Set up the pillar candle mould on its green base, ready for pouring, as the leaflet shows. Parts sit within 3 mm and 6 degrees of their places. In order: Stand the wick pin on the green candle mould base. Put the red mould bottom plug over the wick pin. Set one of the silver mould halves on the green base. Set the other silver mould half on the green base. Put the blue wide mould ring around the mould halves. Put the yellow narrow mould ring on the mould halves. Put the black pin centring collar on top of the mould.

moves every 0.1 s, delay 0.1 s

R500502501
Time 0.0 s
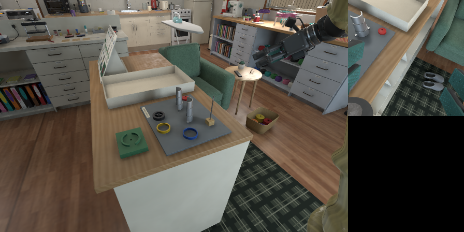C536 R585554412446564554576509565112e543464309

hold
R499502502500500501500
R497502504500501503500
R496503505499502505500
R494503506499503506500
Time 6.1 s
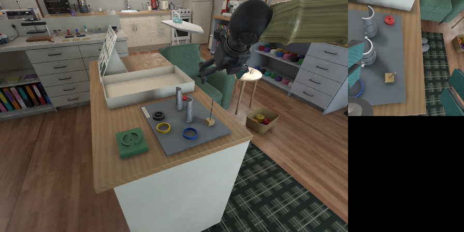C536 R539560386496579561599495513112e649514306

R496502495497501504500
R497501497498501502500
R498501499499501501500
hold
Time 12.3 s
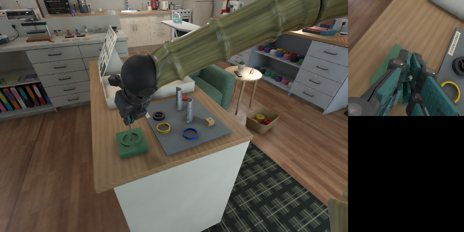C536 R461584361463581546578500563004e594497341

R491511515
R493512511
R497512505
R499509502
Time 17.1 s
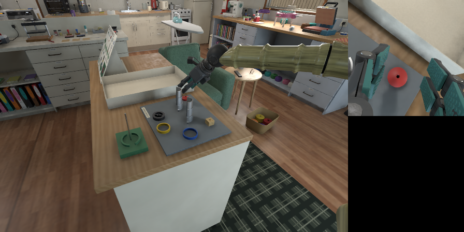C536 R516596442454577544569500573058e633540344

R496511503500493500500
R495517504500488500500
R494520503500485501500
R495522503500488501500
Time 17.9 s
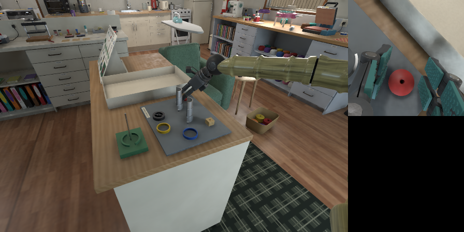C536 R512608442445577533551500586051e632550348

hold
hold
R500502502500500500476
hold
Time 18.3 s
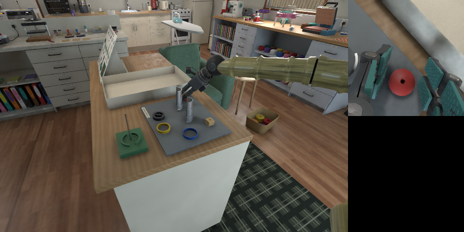C536 R512608442445577533551500586048e632550348

hold
hold
hold
hold
R500493501
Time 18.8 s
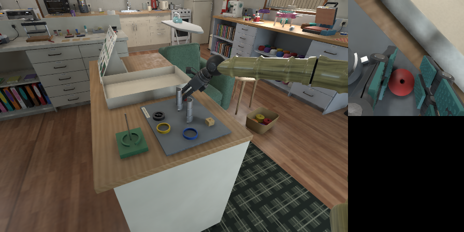C536 R512608442445577533551500586036e632550348

R500483501
R500468501500498500500
R500456502500496500500
R500450501499493500500
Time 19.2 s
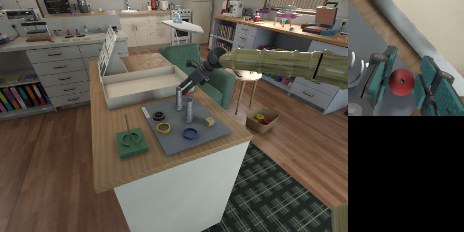C536 R512595442444576532549500587036e632546347

R497449498499490500500
R492452491500487500500
R486458481500485500500
R479468470500484500500
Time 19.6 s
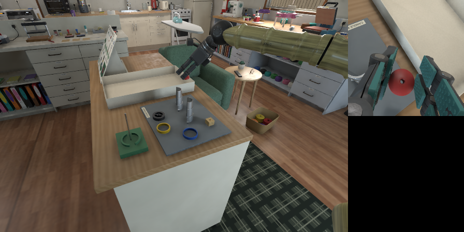C536 R509573437439577521532500595036e630541347

R474478462500483500500
R472488458499483500500
R472495457499485500500
R471500456499486500500
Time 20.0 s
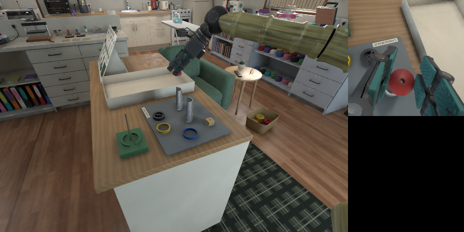C536 R498566419436577506508499600036e628539347

R470502455499486500500
R470503456499487500500
R470504456499487501500
R471503455499487501500
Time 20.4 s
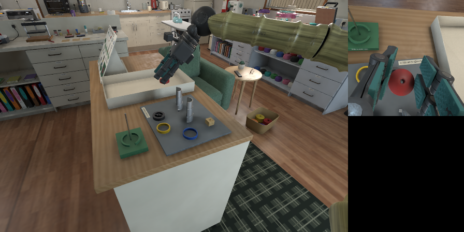C536 R485566398436577493488500599036e625538349

R471503455499488500500
R471502456500488500500
R471502456500488500500
R473504458499489500500
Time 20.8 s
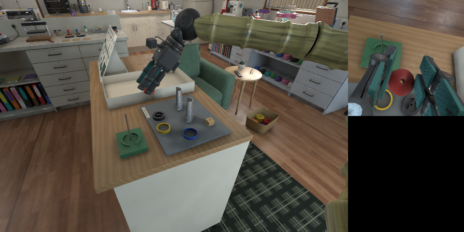C536 R472566378439577481470499595036e619536353

R475506463499492501500
R483513475499495501500
R491520487
R497518497
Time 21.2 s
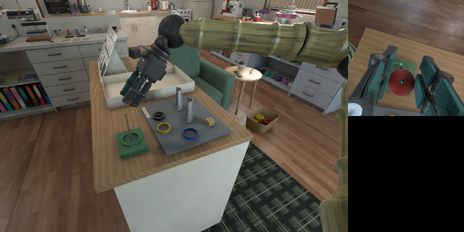C536 R464571366441577476462500593036e615537355

R500511500
R500504501500500500500
hold
hold
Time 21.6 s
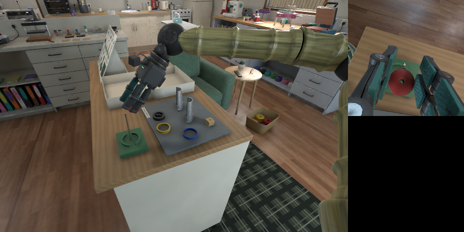C536 R464573365441577476462500593036e615538356

R496502500
R491502498
R485502495
R483503494
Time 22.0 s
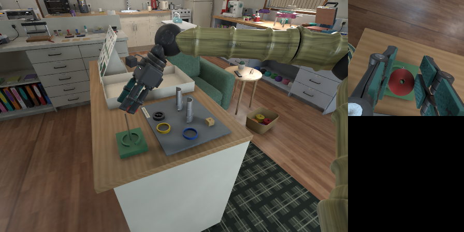C536 R461574364441577475462500593036e612536357

R487506496
R493508499
R498508500
R500506501
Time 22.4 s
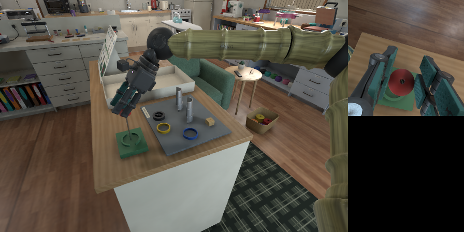C536 R457576362441577475462500593036e609536359

hold
hold
hold
R500510501
R500520501
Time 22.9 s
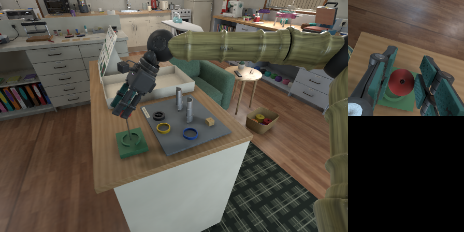C536 R457577362441577476462500593036e609537359

R500529502
R500536502
R500539501
R501539500
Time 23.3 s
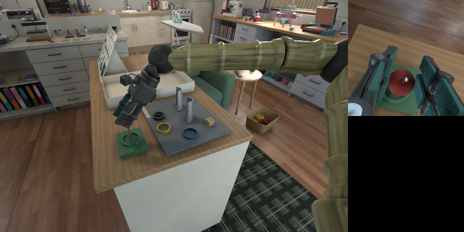C536 R457591362441577475462500593036e609543361

R501534501
R500529502
R500520501
R500511501500500500511
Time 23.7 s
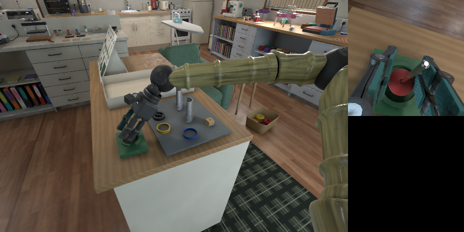C536 R457604362440576475462500593036e609548363

R500504501
hold
hold
hold
hold
